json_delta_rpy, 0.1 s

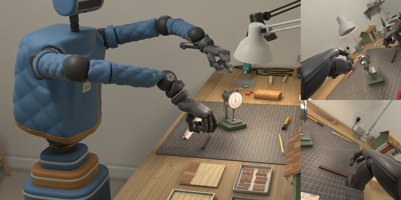R 719 -315 52, 8 6 -99, 97 -21 6, 9, tips 18 28 107, 26 64 109, 6 44 75, -13 40 67. L 728 -1 181, 29 -31 -90, -76 49 -42, 0, tips 35 -77 95, 30 -110 120, 6 -40 65, -13 -38 59. Camera 1065 -1885 668, -31 91 -29, 95 31 -5

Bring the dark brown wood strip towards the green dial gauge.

{"right": {"position": {"x": 0.4, "y": -5.1, "z": -6.7}, "rotation": {"roll": 0.9, "pitch": 0.2, "yaw": -1.0}}, "left": {"position": {"x": 16.2, "y": -5.8, "z": -3.6}, "rotation": {"roll": -0.4, "pitch": -0.8, "yaw": -1.2}}}
